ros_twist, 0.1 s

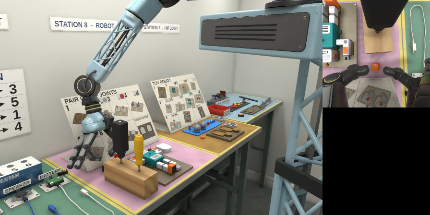R 523 395 58, -33 -12 -94, -34 94 0, 34, tips 0 -30 158, 30 125 157, 0 27 160, -30 125 157. Camera -384 599 510, 87 -42 -27, -43 -90 1

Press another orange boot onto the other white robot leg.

twist: {linear: {x: 0.000, y: 0.000, z: 0.000}, angular: {x: 0.00, y: 0.00, z: 0.00}}
gripper: {position: 0.033}
thumb: {thumb_x: 0.000, thumb_y: 0.000, thumb_z: 0.000}
index: {index_x: 0.000, index_y: 0.000, index_z: 0.000}
middle: {middle_x: 0.000, middle_y: 0.000, middle_z: 0.000}
ring: {ring_x: 0.000, ring_y: 0.000, ring_z: 0.000}
